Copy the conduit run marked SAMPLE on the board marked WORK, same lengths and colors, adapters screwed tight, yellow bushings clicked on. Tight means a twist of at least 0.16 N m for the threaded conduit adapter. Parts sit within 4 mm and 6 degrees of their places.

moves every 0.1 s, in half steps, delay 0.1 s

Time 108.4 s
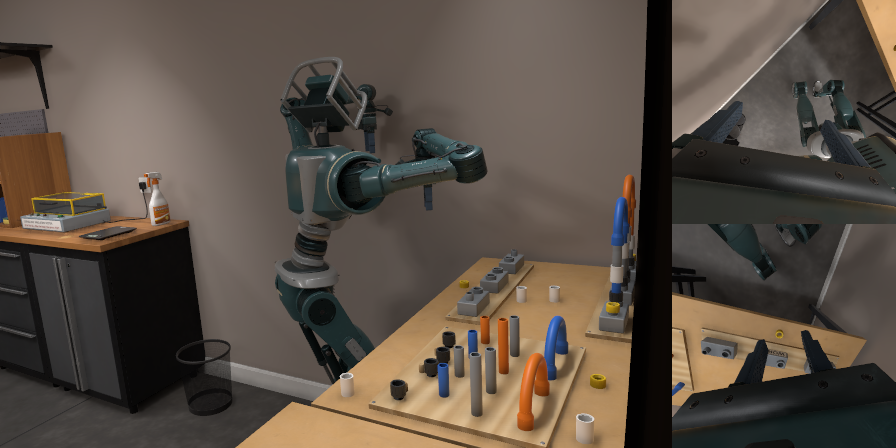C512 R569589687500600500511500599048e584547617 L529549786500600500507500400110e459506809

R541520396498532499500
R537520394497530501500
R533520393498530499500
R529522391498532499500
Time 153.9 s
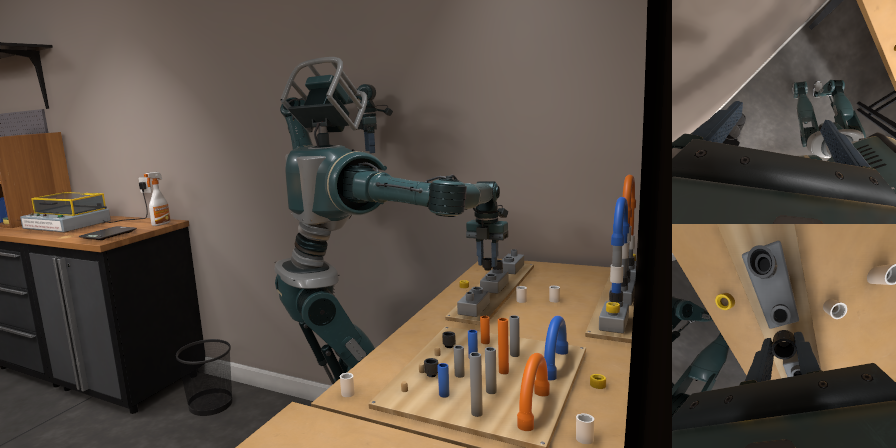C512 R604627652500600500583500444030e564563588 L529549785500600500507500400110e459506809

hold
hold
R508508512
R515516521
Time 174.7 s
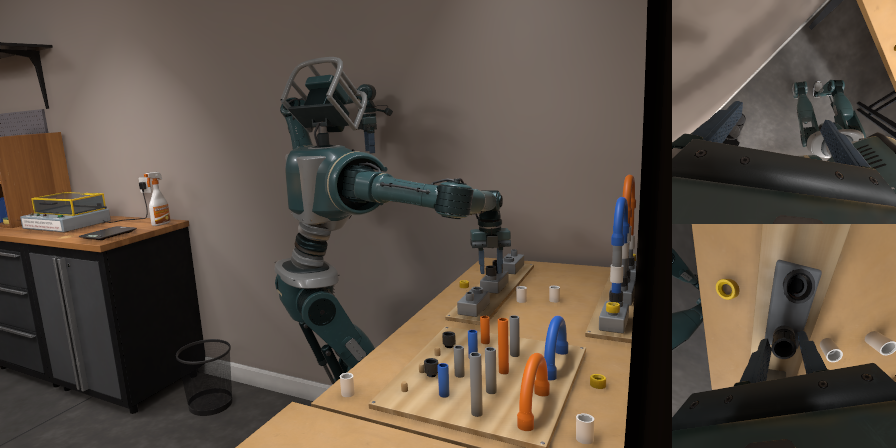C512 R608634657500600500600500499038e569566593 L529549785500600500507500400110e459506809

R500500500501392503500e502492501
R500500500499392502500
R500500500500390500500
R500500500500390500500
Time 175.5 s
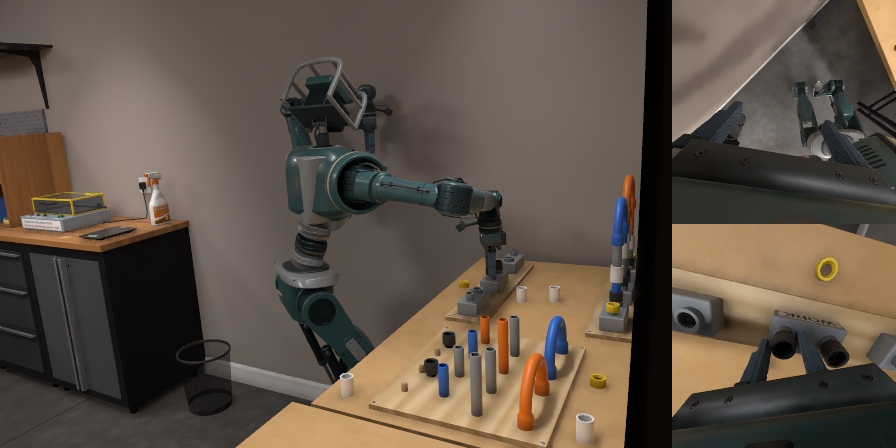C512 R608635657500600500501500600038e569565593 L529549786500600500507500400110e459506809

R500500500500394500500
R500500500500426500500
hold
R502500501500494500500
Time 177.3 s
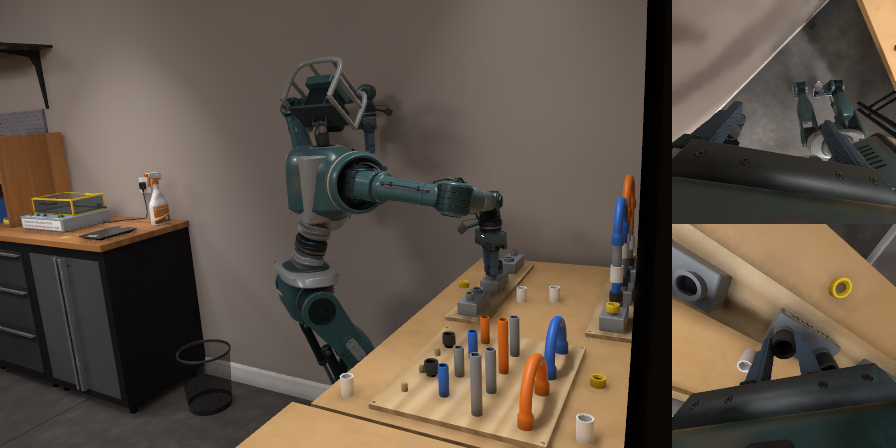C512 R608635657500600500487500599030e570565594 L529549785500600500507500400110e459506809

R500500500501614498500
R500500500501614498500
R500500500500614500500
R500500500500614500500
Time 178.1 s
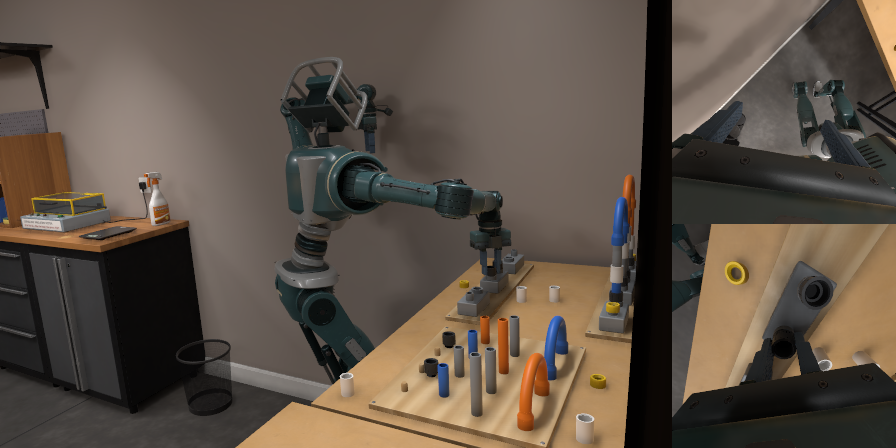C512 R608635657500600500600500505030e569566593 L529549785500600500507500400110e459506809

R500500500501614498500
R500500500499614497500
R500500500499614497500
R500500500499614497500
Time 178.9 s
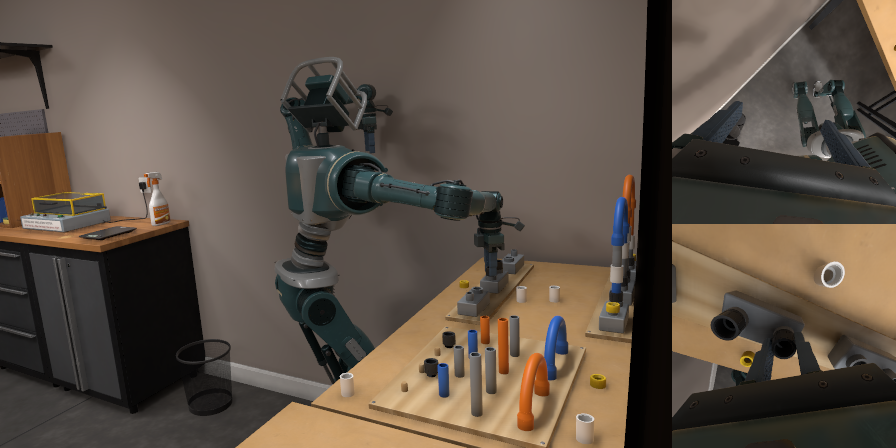C512 R607635657499600501497501400030e569567593 L529549785500600500507500400110e459506809

R500500500498614499500e503498503
R500500500498614499500
R500500500498612499500
R500500500497592501500
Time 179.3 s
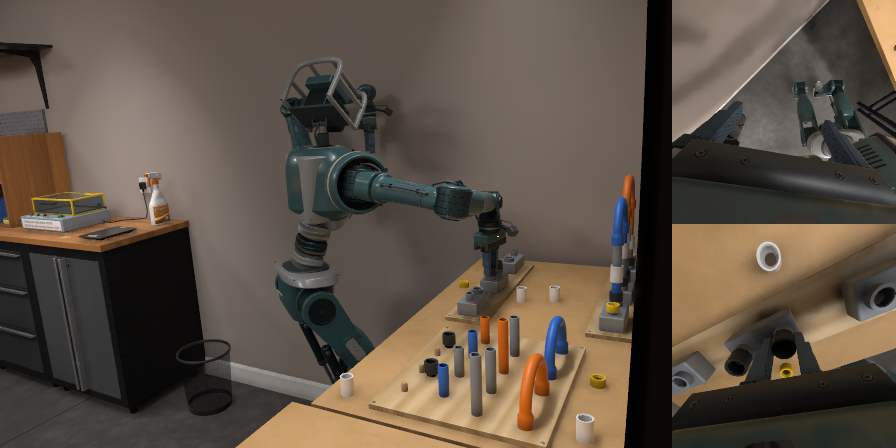C512 R608635657500600501424501435030e569567593 L529549786500600500507500400110e459506809

R500500500497566501500
R501500498500538500500
R501500498500516500500
hold
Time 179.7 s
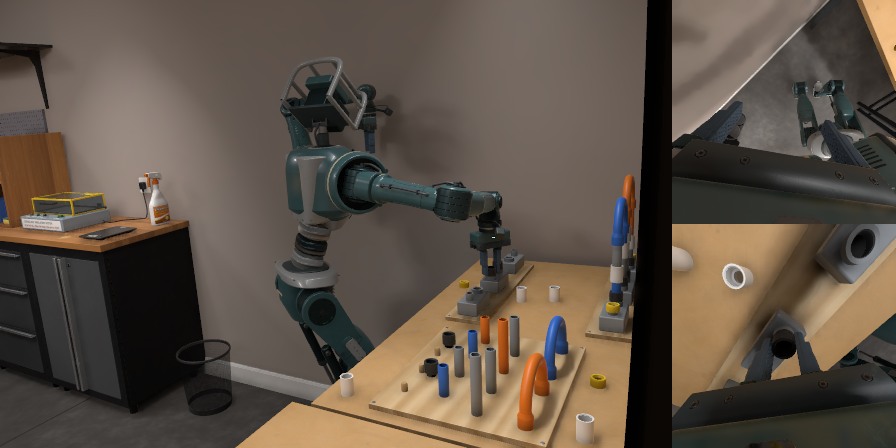C512 R608635657500600501404500470030e569568593 L529549786500600500507500400110e459506809

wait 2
R500500500499502502518
hold
R500500500
hold
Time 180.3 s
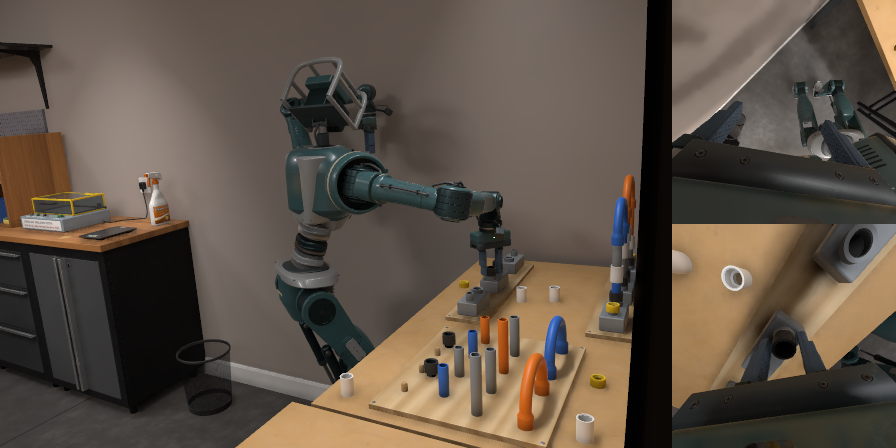C512 R608635657500600500404500471042e569568593 L529549785500600500507500400110e459506809

R500498500
R500484500
R500464500
R494448489498488499500
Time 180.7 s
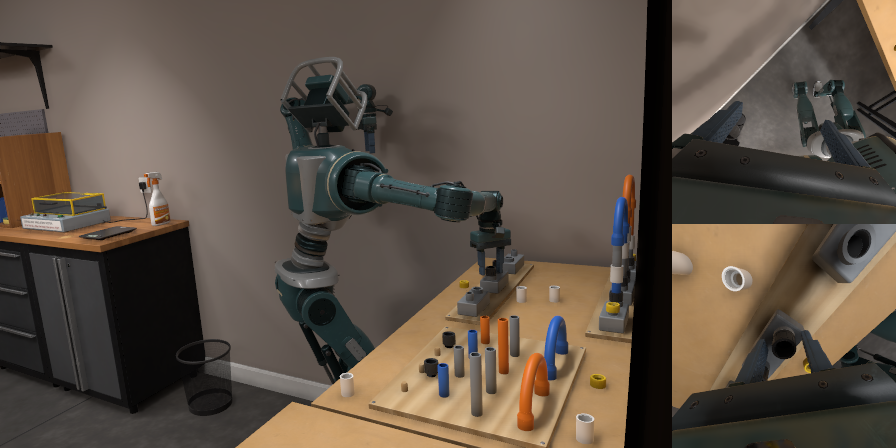C512 R608634657499600500404499472048e569567593 L529549785500600500507500400110e459506809

R485444473498474499500
R473460453500464500500
R466482438501462503500
R463496430499464502500
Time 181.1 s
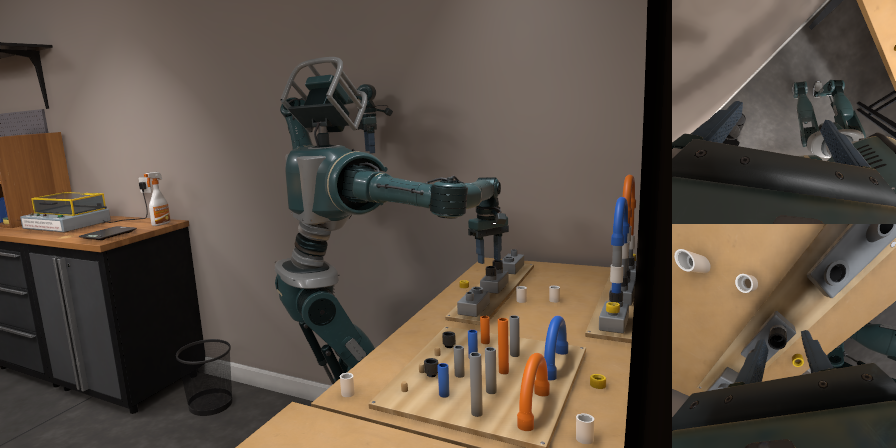C512 R605624652500600500410500457048e564564588 L529549786500600500507500400110e459506809

R461502429499464502500
R461504429500464500500
R461504429500464500500
R461504429499462502500
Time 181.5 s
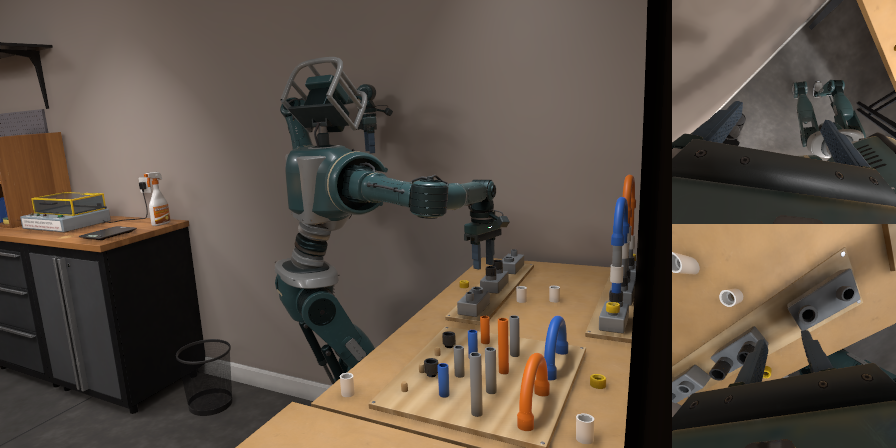C512 R597624637500600500425500434048e550561578 L529549786500600500507500400110e459506809

R461504429499462502500
R461504429500464500500
R461504429500464500500e424484481
R461504429499462502500e426488486
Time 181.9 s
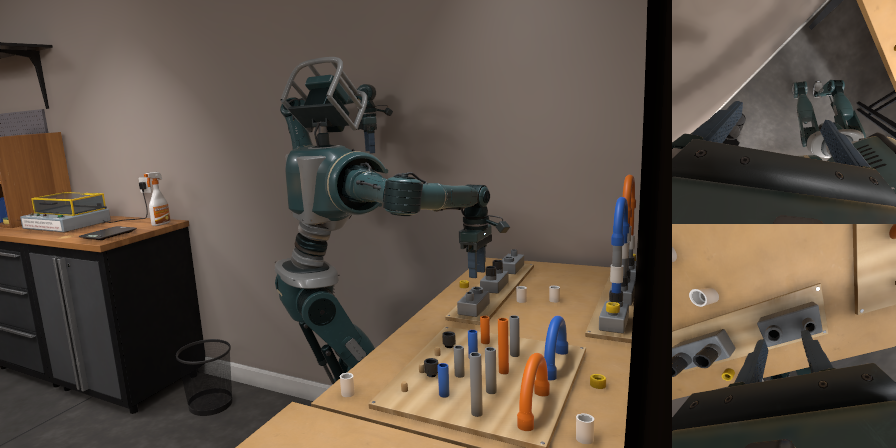C512 R589624622500600500445500417048e533557572 L529549786500600500507500400110e459506809

R462506432499462502500e425490488
R463506430500464500500
R463504430500464500500
R461504429499462502500
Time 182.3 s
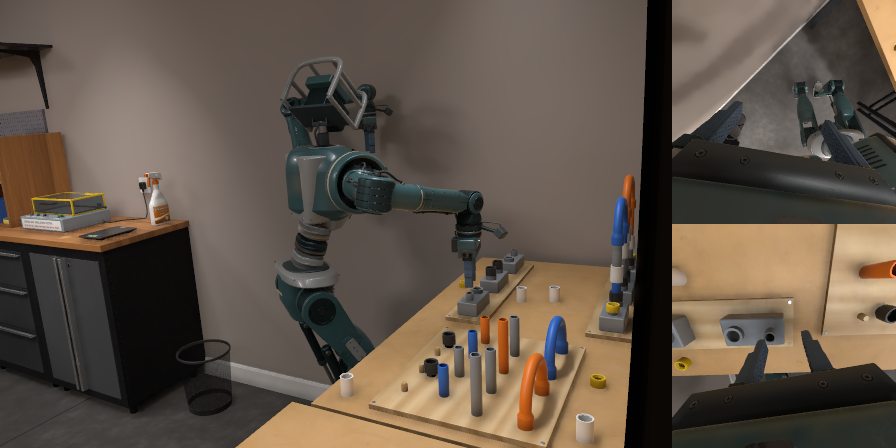C512 R581626607500600500469500405048e517554569 L529549785500600500507500400110e459505809

R461504429499462502500
R461506429502464501500
R461506429500464500500e441490509
R461504429500462500500e444494511
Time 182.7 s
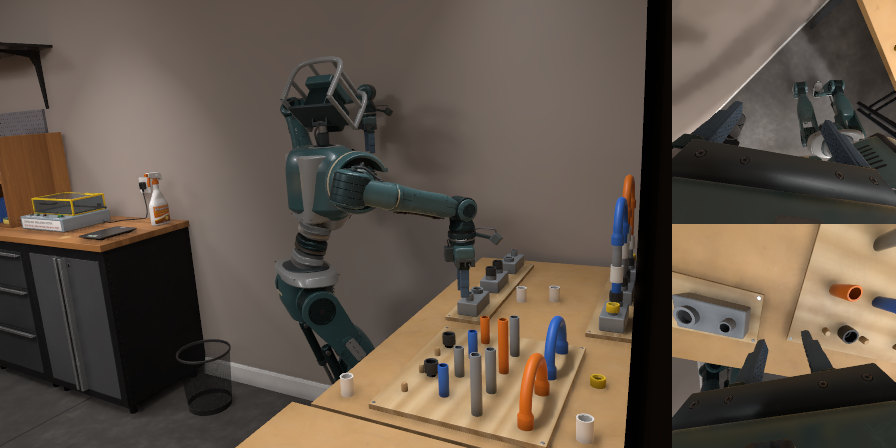C512 R573627592500600500495500400048e504550570 L529549786500600500507500400110e459506809

R461504429499462502500e455494510
R461506429499462502500e461492511
R462510432500462500500e466498510
R464516437500464500500
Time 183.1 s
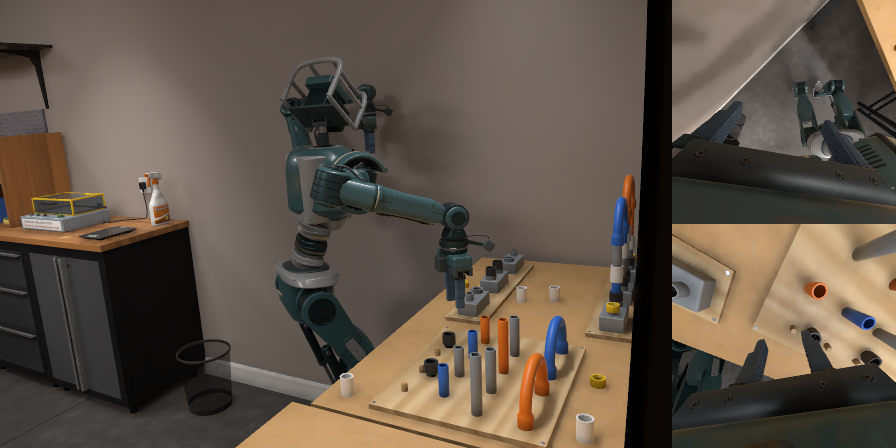C512 R565628577500600500523500403048e494549572 L529549785500600500507500400110e459506809

R472520446500464500500
R480522464499468502500
R488518480499474502500
R497512492500486500500
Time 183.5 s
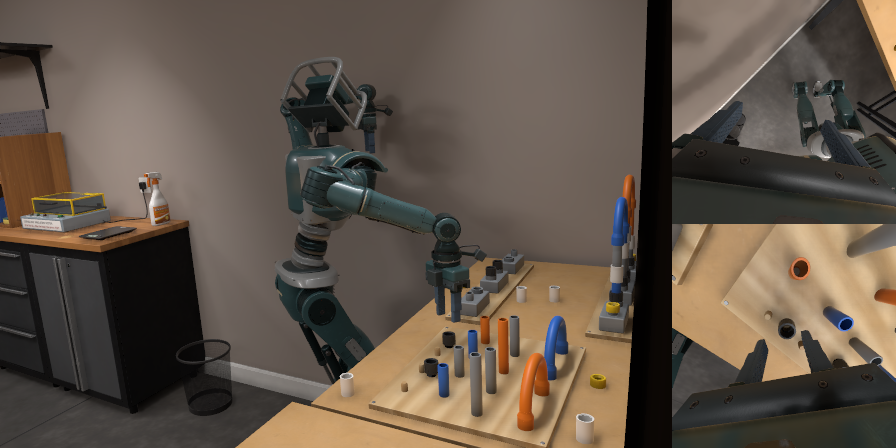C512 R559632566500600500546500411048e489549574 L529549785500600500507500400110e459506809

R499506497500494500500
hold
hold
R504520501
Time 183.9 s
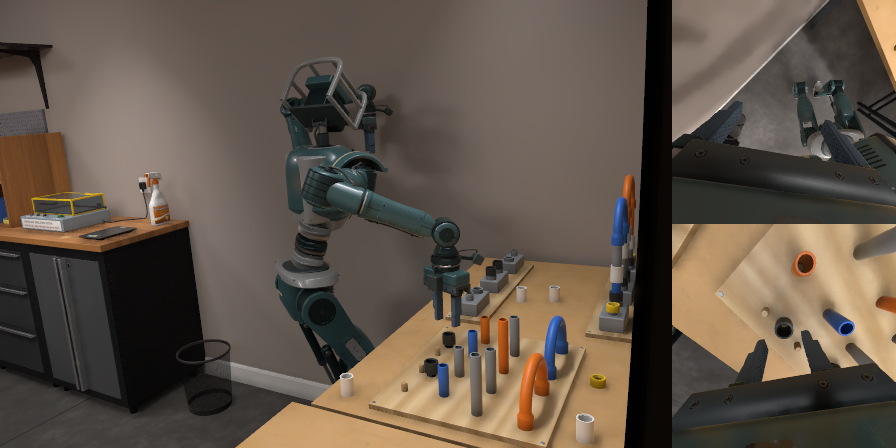C512 R558634565499600500553500415048e489549574 L529549785500600500507500400110e459506809

R506538502501500498500e513514494
R504548501e516520493
R500548500e513518494
R500538500
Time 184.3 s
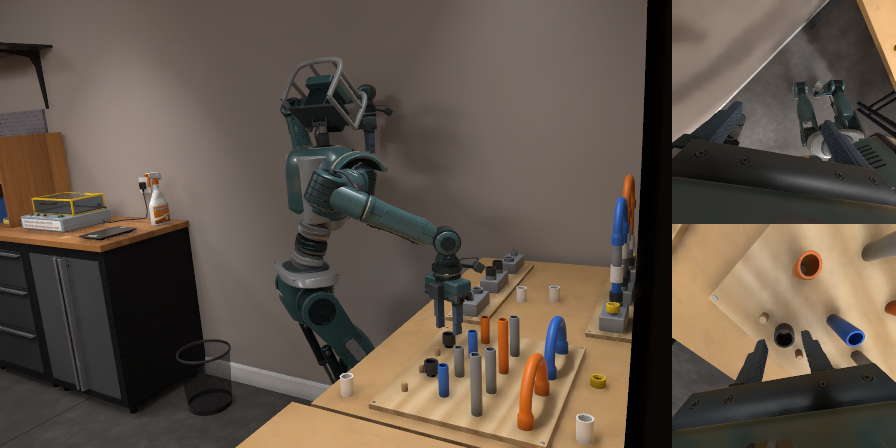C512 R559640565500600500552500415048e492551573 L529549785500600500507500400110e459506809

R500524500
R500510500
hold
hold
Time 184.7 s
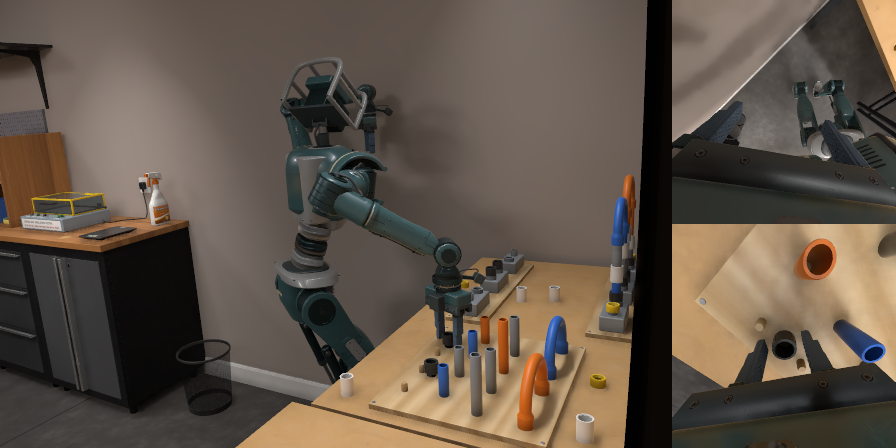C512 R559646565500600500552500415048e494553572 L529549785500600500507500400110e459506809

R500500500500500500460
R500500500500500500460
R500500500500500500460
R500500500500500500466
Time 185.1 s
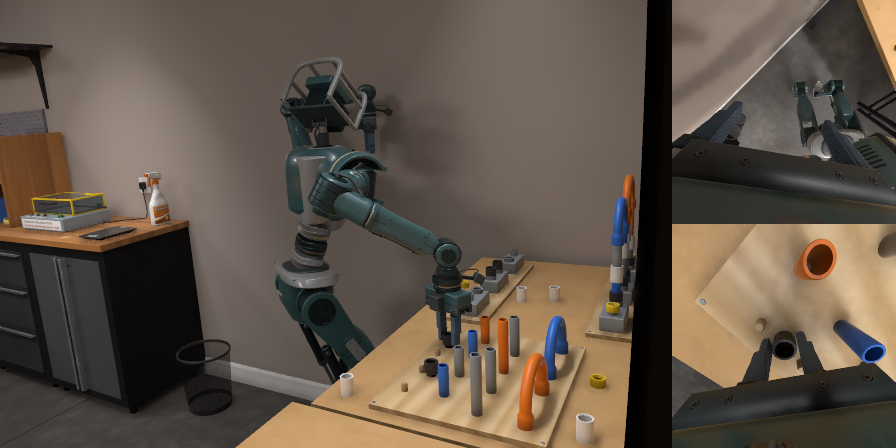C512 R559646565500600500552500415031e494553572 L529549785500600500507500400110e459506809

hold
hold
R500496500
R500472500
R503448508
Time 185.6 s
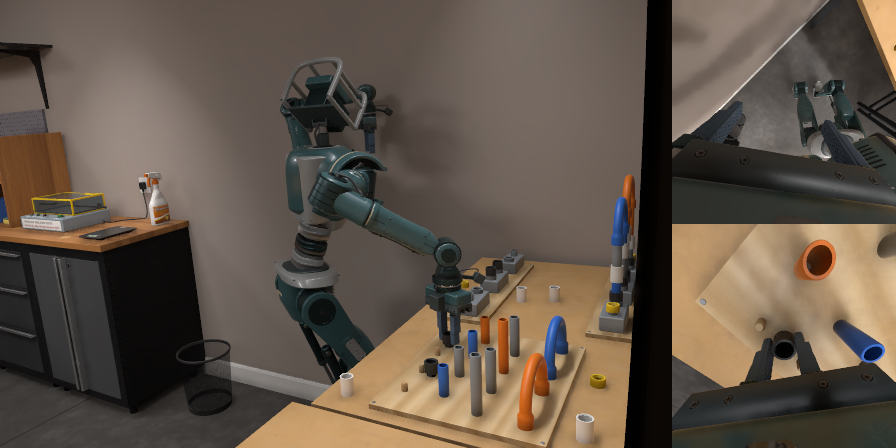C512 R559645565500600500552500415029e494553572 L529549785500600500507500400110e459506809

R517442534500498500500
R532452566500496500500e511496498
R544464586500494500500e524504492
R547472594502494501500
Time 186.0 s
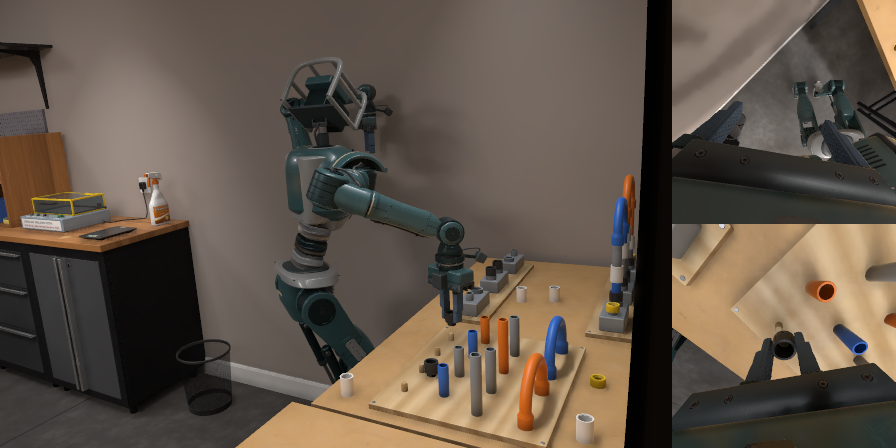C512 R563634574500600500554499416029e493550573 L529549786500600500507500400110e459506809

R548476596502496501500
R548478598500496500500
R550478599500494500500
R550478597500494500500e580522493
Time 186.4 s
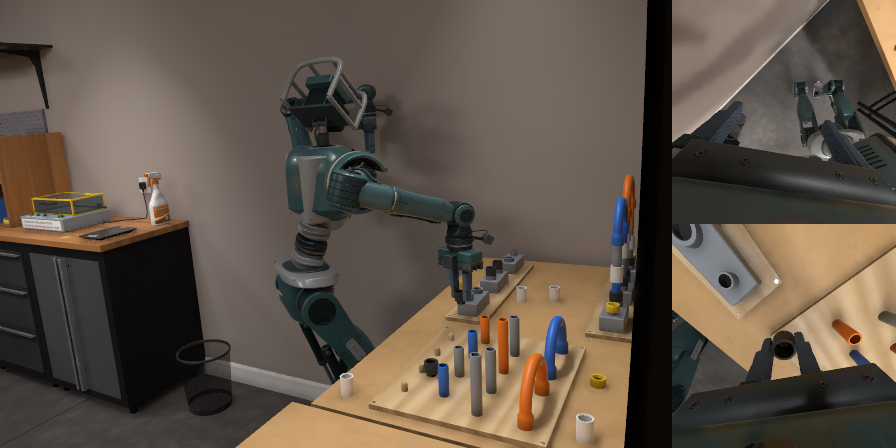C512 R573629595500600500557500418029e503551570 L529549786500600500507500400110e459506809

R548478596502494501500e586526499
R549480594501494498500
R542490589500494500500
R537498577
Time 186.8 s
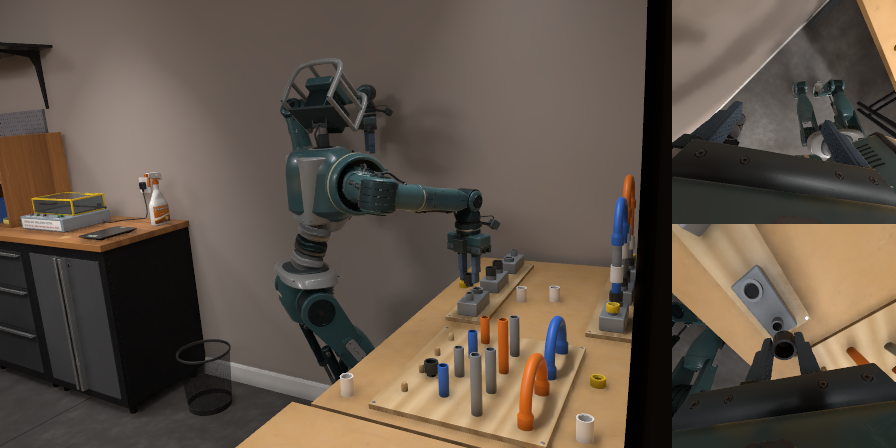C512 R583624615500600500561500421029e521555570 L529549786500600500507500400110e459506809

R524512550502496501500
R514518525
R505514508501498498500
R502506501
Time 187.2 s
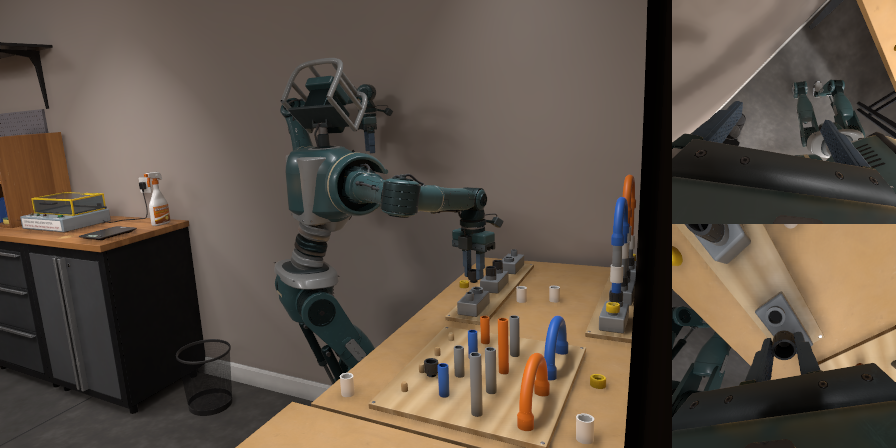C512 R588627624500600500563500422029e534558572 L529549785500600500507500400110e459506809

R500502500
hold
hold
R506510511
R513518522
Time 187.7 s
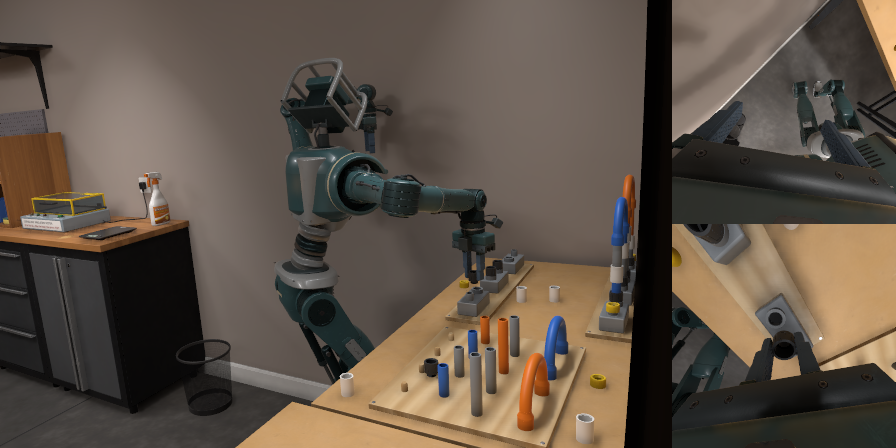C512 R588627624500600500563500422029e535558572 L529549785500600500507500400110e459506809

R514520525
R512518520
R506514513
R504512506
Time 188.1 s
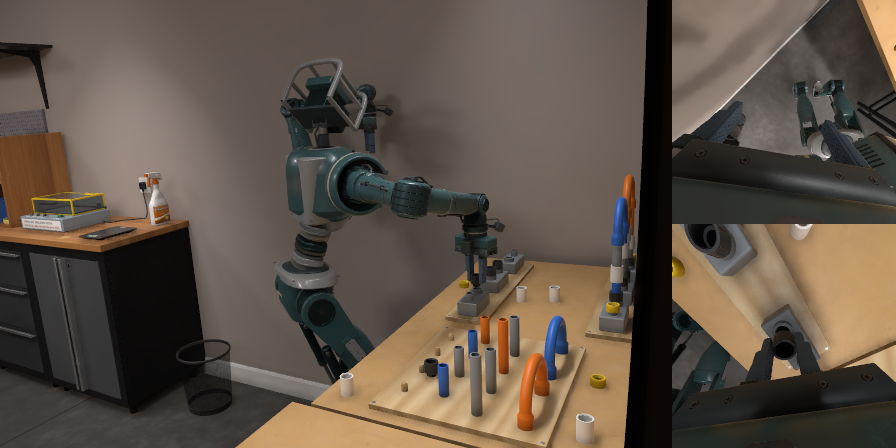C512 R590631629500600500563500422029e540560574 L529549786500600500507500400110e459506809

R502514501
R500518500
R500512500
hold
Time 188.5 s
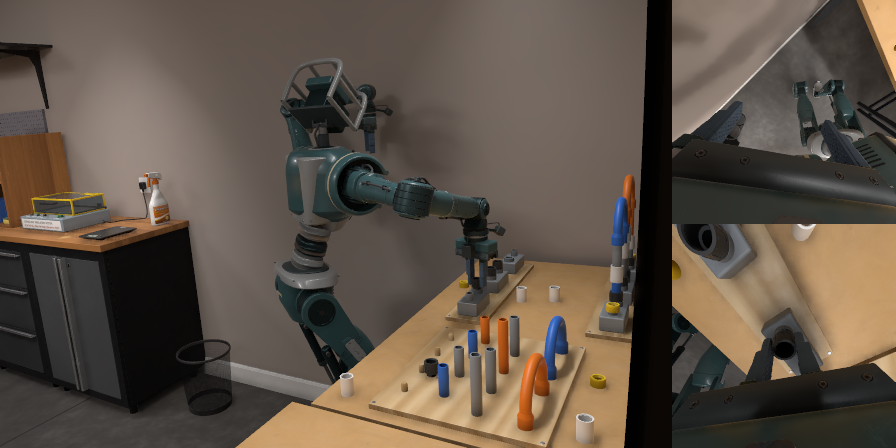C512 R591634629500600500563500422029e542560575 L529549786500600500507500400110e459506809

hold
R498506499500540500500
R498506499500580500500
R498506499500598500500
R498506499500600500500
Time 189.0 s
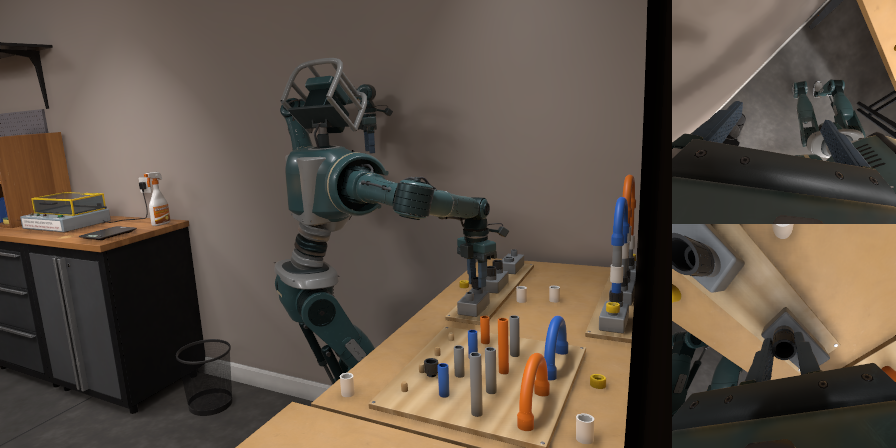C512 R591634629500600500539500408029e542560575 L529549786500600500507500400110e459506809

R497506501500600500500
R499506502501600498500
R499504502501600498500
R499504502500600500500
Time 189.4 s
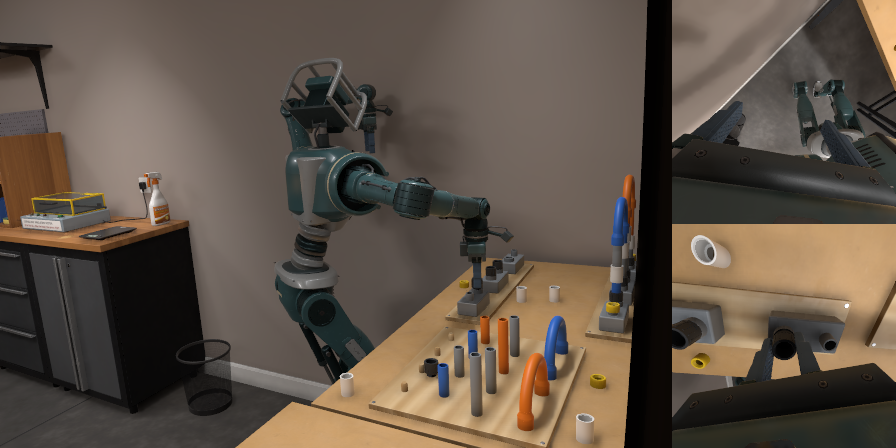C512 R591634629500600500469500405029e542560575 L529549786500600500507500400110e459506809

R499502502500600500500
R499502502501600498500
R499500502501600498500
R499498502501600498500
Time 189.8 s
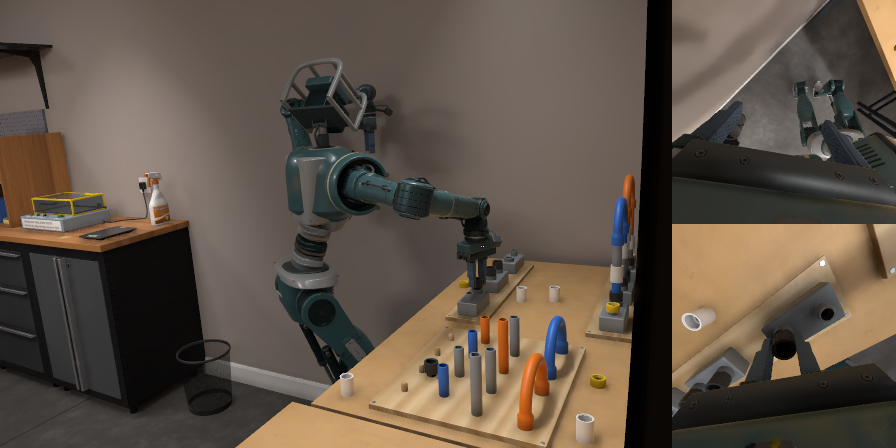C512 R591634629500600500414500449029e542560575 L529549785500600500507500400110e459506809

R499496502501600498500
R501496503501594498500
R501496503501560498500
hold
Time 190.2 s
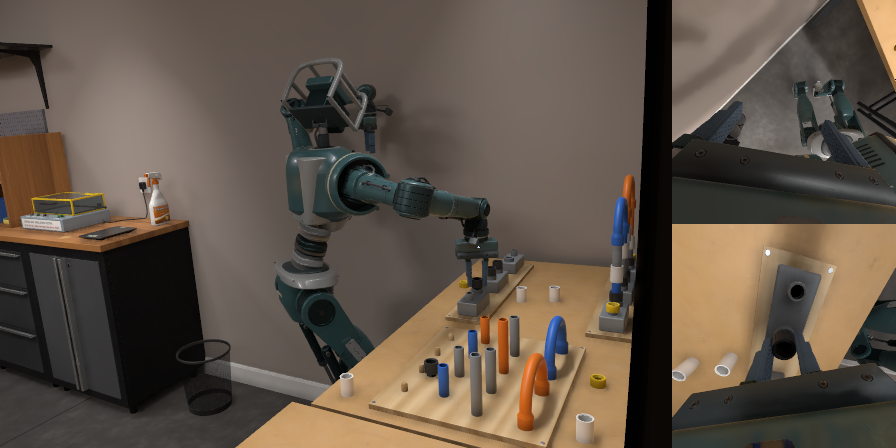C512 R591634629499600500401499517029e542560575 L529549785500600500507500400110e459506809

R501496503499504497500
hold
hold
R500500500500500500500
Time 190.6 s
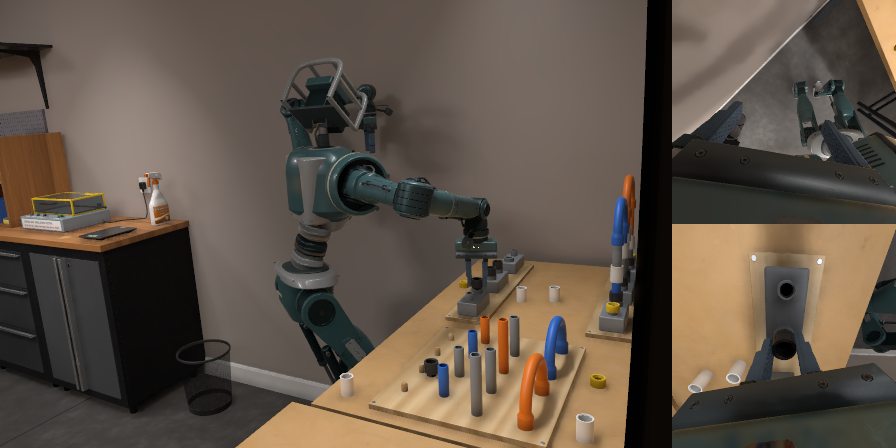C512 R591634629499600500404499527029e542560575 L529549785500600500507500400110e459506809

hold
hold
hold
R499500502500500500510
R500500500500500500509
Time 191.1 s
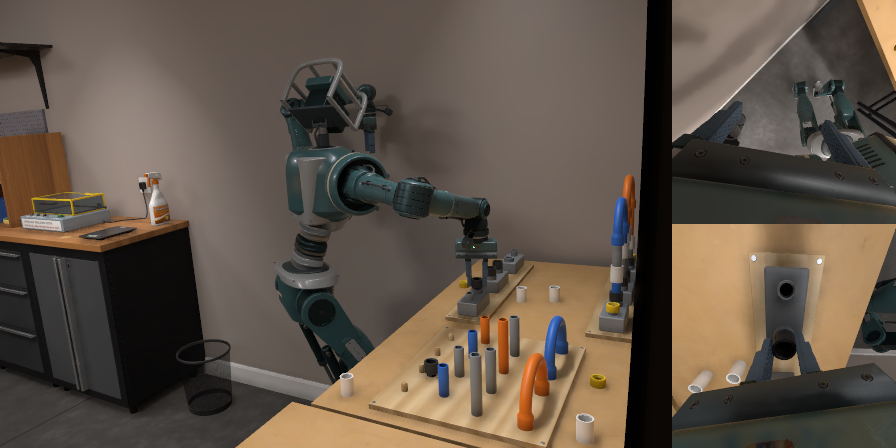C512 R591634629499600500404499528029e542560575 L529549785500600500507500400110e459506809

R500500500
hold
R500500500500496500500
R500498500501462498500
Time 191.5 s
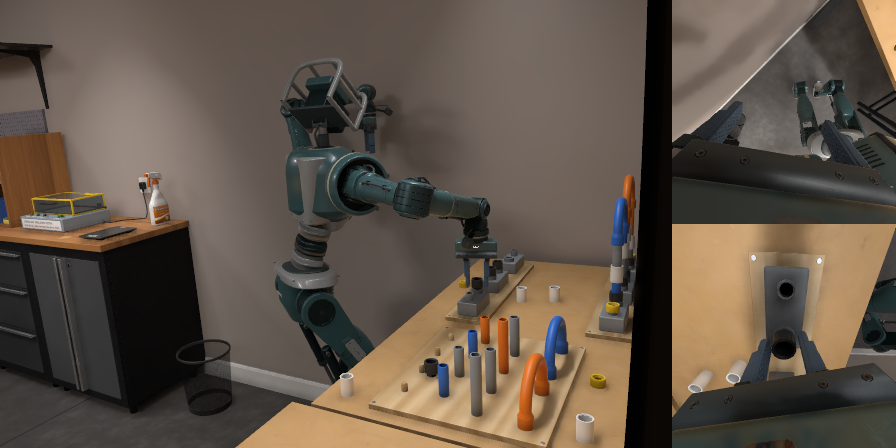C512 R591634629499600500404499528038e542560575 L529549785500600500507500400110e459506809

R501496503500422500500
R501496503500398500500
R502500501500392500500
R500500500500392500500
